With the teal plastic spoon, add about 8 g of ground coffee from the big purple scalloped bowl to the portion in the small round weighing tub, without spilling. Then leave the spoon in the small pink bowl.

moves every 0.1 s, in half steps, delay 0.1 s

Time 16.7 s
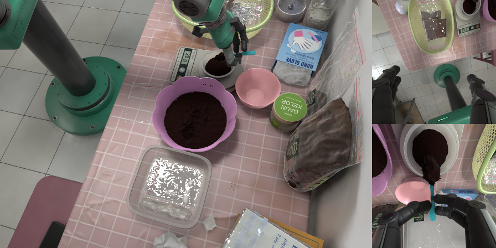C566 R523652369552586499517491598004t500487630i512508631m488508631e439552380 L475595449500600500446500416126t500575645i512426647m488426647e419514475

R488492508490496467500
R483492504489500464500
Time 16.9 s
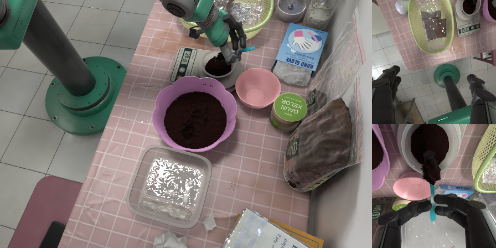C566 R522652370562579497514493599003t500488629i512508631m488508631e434552378 L475595449500600500446500416126t500575645i512426647m488426647e419514476

R482492505489500464500
R482496505489500464500
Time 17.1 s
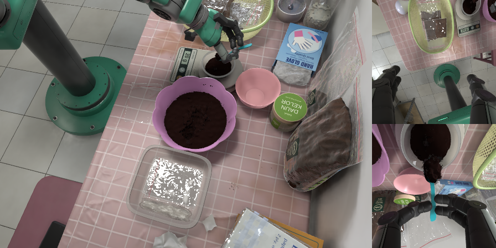C566 R520650370572569494513495599003t500488629i512509631m488508632e428555374 L475595449500600500446500416126t500575645i512426647m488426647e419514476

R482496508489500464500e449552452
R483494507489500464500e456558456
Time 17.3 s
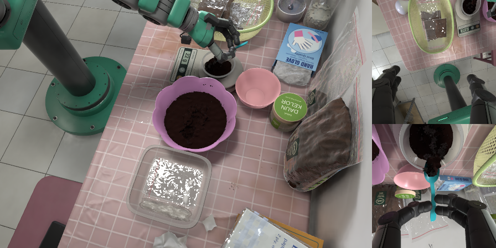C566 R518650371580559492512497599003t500489628i512509631m488509632e423560369 L475595449500600500446500416126t500575645i512426647m488426647e419514476

R483498507491500465500
R486500504493500469500t500502499i500497499m500497497
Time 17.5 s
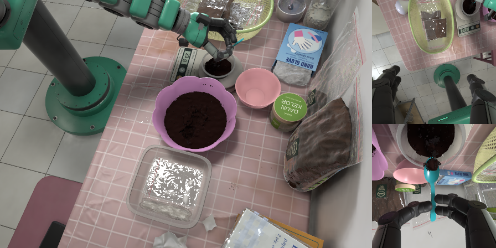C566 R517649372587548490512499599003t500489628i512509631m488509632e419566365 L475595449500600500446500416126t500575645i512426647m488426647e419514476

R489500501494500476500
R492500500498500485500
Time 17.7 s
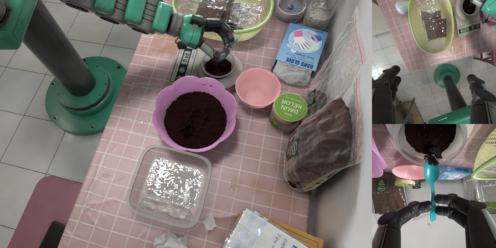C566 R516648372591540489512500599003t500489628i512508631m488509631e417571362 L475595449500600500446500416126t500575645i512426647m488426647e419514476

hold
hold
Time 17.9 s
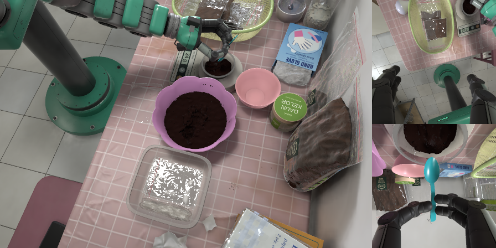C566 R515649372592537489512500599003t500489628i512508631m488509631e416573361 L475595449500600500446500416126t500575645i512426647m488426647e419514476

hold
hold
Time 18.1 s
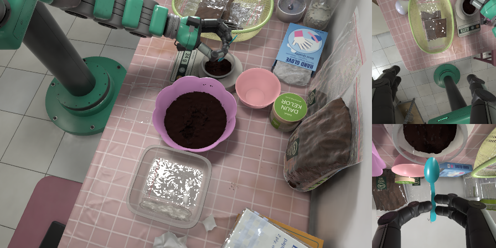C566 R515649372592537489512500599003t500489628i512508631m488509631e416573361 L475595449500600500446500416126t500575645i512426647m488426647e419514475

Rt500501500
R500498497
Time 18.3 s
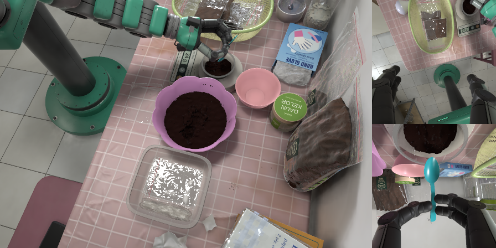C566 R515649372592537489512500599003t500489628i512508631m488509631e416573361 L475595449500600500446500416126t500575645i512426647m488426647e419514475

R500494492502498504500
R500490482506496511500
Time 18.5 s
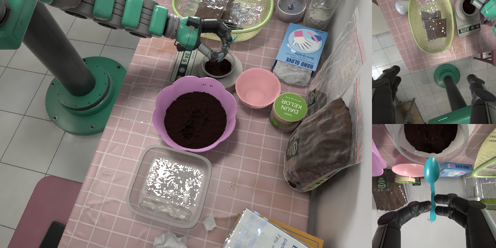C566 R515648371592538489512500599003t500488629i512508631m488509631e416572361 L475595449500600500446500416126t500575645i512426647m488426647e419514476

R500482470512494519500
R499478459516492525500
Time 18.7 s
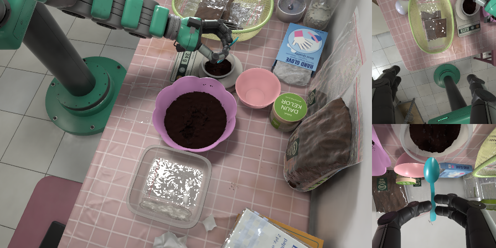C566 R515647369589544493510496599003t500488629i512508631m488509631e414568358 L475596449500600500446500416126t500575645i512426647m488426647e419514476

R497478446517492526500
R491484438517496526500
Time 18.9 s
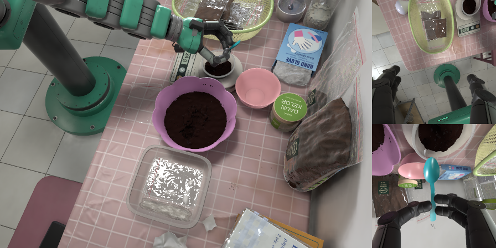C566 R515644363585553499507491599003t500488629i512508631m488509631e411564354 L475595449500600500446500416126t500575645i512426647m488426647e419514476

R486490426513504522500
R481496416510508519500
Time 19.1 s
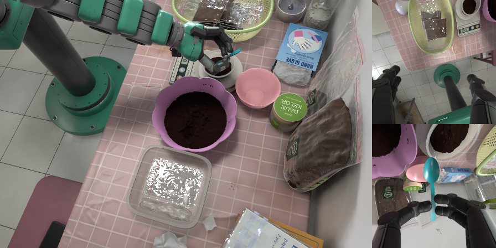C566 R513643356581559501509486599003t500488629i512508631m488509631e409561351 L475595449500600500446500416126t500575645i512426647m488426647e419514476

R476502404508514518500
R475508402508516515500
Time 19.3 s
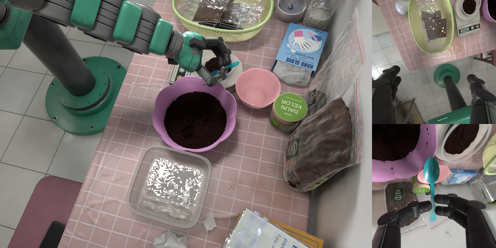C566 R510644346577564500514484598003t500488629i512508631m488509631e407560348 L475595449500600500446500416126t500575645i512426647m488426647e419514476

R477514405505516512500
R483526420503514511500
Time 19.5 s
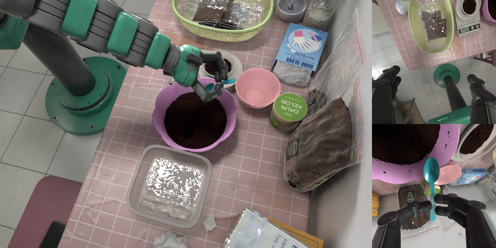C566 R507645335574568497520482596003t500488629i512508631m488509631e406560344 L475595449500600500446500416126t500575645i512426647m488426647e419514476

R494542441502510507500e515526489
R501558463e520544496
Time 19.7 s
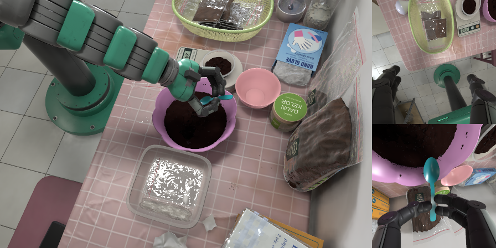C566 R506649328572570495525481595003t500488629i512508631m488509631e407563343 L475595449500600500446500416126t500575645i512426647m488426647e419514476

R502566483499504501500e519552503
R501562493e515548508
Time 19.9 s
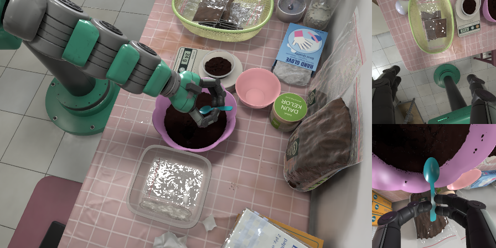C566 R506656326571570495526482595003t500488629i512508631m488509631e409569343 L475595449500600500446500416126t500575645i512426647m488426647e419514476

R495552503499502501500e510534504
R488540508500500503500e507516495
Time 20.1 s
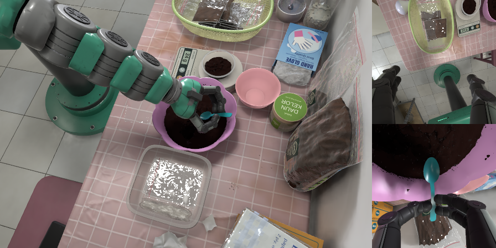C566 R506662326571570494526482595003t500488629i512508631m488509631e410573344 L475595449500600500446500416126t500575645i512426647m488426647e419514475

R484532509503500505500t500501500i500497498m500496498e504504490
R482526511505500507500
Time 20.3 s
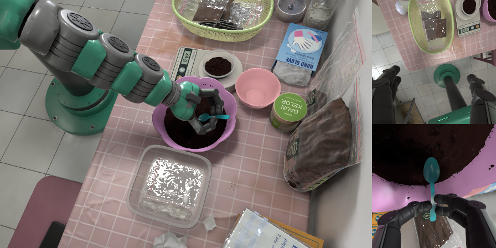C566 R504666327570572495527481595003t500488629i512508631m488508631e410574343 L475595449500600500446500416126t500575645i512426647m488426647e419514475

R485516508505500510500
R486514506506500514500
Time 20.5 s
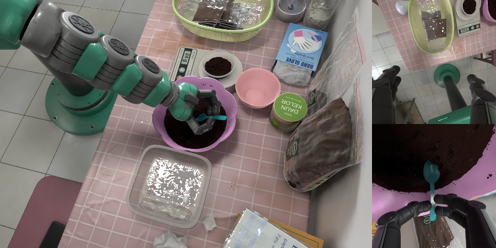C566 R503668328567574495527481594004t500487630i512508631m488508631e411573342 L475595449500600500446500416126t500575645i512426647m488426647e419514476

R488514508509500516500
R488512508511500518500
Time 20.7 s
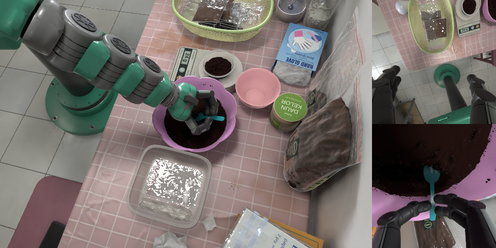C566 R501669329563578498528479594004t500487630i512507631m488508631e414570342 L475595449500600500446500416126t500575645i512426647m488426647e419514475

R489512506513500522500
R489512506513498525500
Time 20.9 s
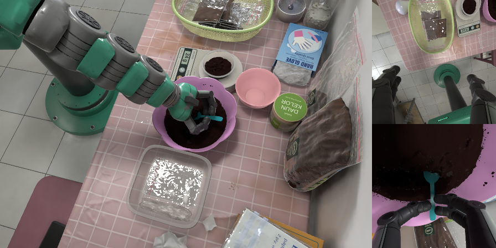C566 R500670330557582501530477593004t500487630i512507631m488508631e418568342 L475595449500600500446500416126t500575645i512426647m488426647e419514475

R492512503516498527500
R493508502517500529500
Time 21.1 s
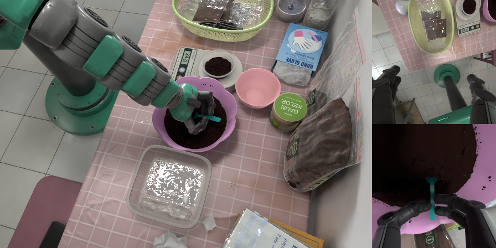C566 R498672331549587506532476592004t500487630i512507631m488508631e422567343 L475595449500600500446500416126t500575645i512426647m488426647e419514475

R496504502517500532500
R499502501519500533500
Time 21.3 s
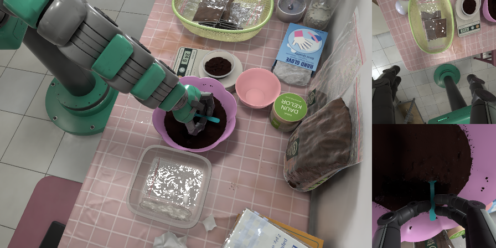C566 R498673331539591512535473590004t500487630i512507631m488508631e428568344 L475595449500600500446500416126t500575645i512426647m488426647e419514475

R500492503517500532500
R500482500516500527500
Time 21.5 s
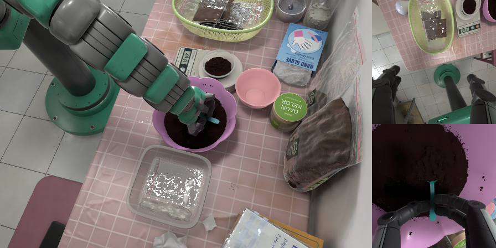C566 R497672331528594518538472588004t500487630i512507631m488508631e433570344 L475595449500600500446500416126t500575645i512426647m488426647e419514475

R499470499511500521500
R497456497506500511500
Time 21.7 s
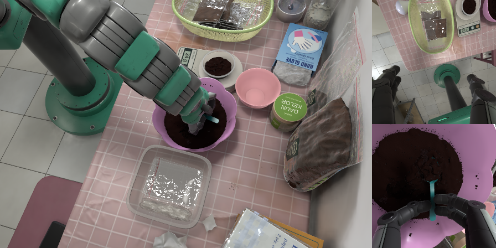C566 R497669331520595522541471587004t500487630i512507631m488508631e436571344 L475595449500600500446500416126t500575645i512426647m488426647e419514475

R497448497t500503499m500498499
R498446496499500499500
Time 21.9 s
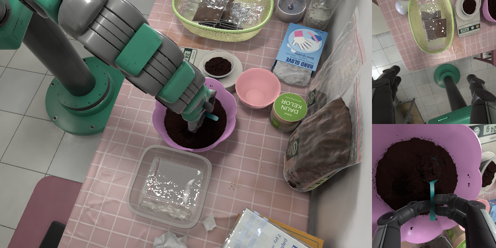C566 R496664331519595523541471586004t500487630i512507631m488508631e436568345 L475595449500600500446500416126t500575645i512426647m488426647e419514475

R497456497
R497468497500500497500
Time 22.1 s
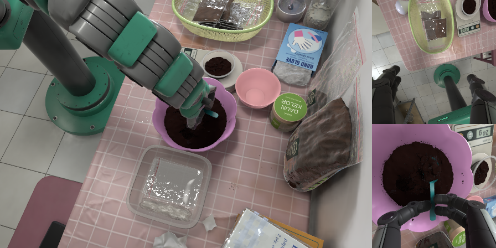C566 R496659331519595522541471587004t500487630i512507631m488508631e434564345 L475595449500600500446500416126t500575645i512426647m488426647e419514476

R499484499
hold
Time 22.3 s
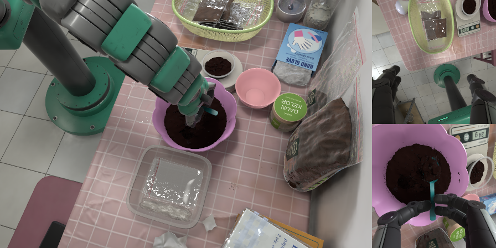C566 R496656331520595523541471587004t500487630i512507631m488508631e433562345 L475595449500600500446500416126t500575645i512426647m488426647e419514476

hold
hold
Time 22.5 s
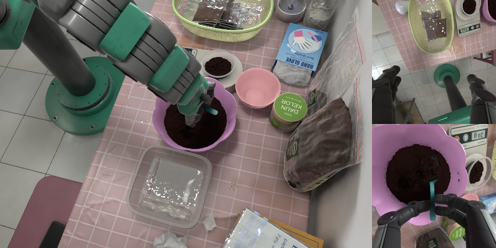C566 R496657331520595523541471587004t500487630i512507631m488508631e433562345 L475595449500600500446500416126t500575645i512426647m488426647e419514476

hold
hold
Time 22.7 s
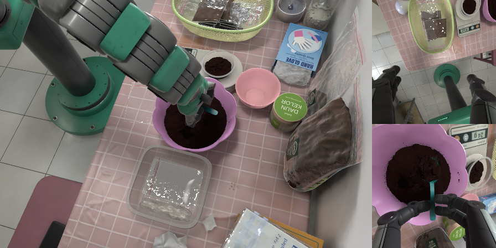C566 R496657331520595523541471587004t500487630i512507631m488508631e433562345 L475595449500600500446500416126t500575645i512426647m488426647e419514476

hold
hold
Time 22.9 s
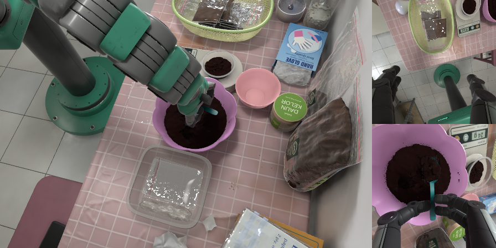C566 R496657331520595523541471587004t500487630i512507631m488508631e433562345 L475595449500600500446500416126t500575645i512426647m488426647e419514476

hold
hold
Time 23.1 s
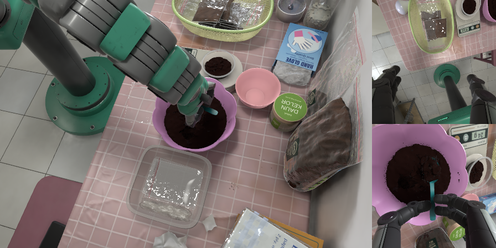C566 R496657331520595523541471587004t500487630i512507631m488508631e433562345 L475595449500600500446500416126t500575645i512426647m488426647e419514476

hold
R509500511497498500500
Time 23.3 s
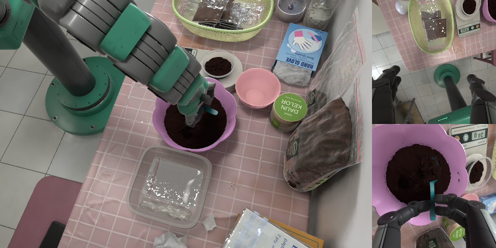C566 R496657331520595523541471587004t500487630i512507631m488508631e433562345 L475595449500600500446500416126t500575645i512426647m488426647e419514476

R521498524494496500500
R537498543489494501500
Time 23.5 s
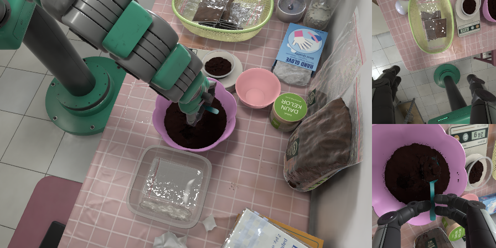C566 R498656333520596521540472588004t500487630i512507631m488508631e435562347 L475595449500600500446500416126t500575645i512426647m488426647e419514475

R547498555486492501500
R555498565485490502500
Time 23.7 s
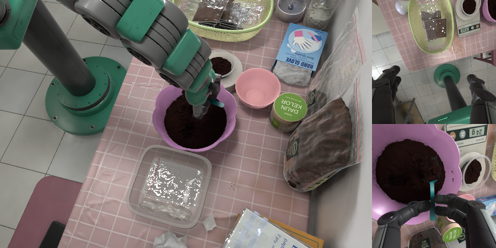C566 R503656339519597517537477590004t500487630i512507631m488508631e439561353 L475595449500600500446500416126t500575645i512426647m488426647e419514475

R556498569485492502500
R558498570483492501500
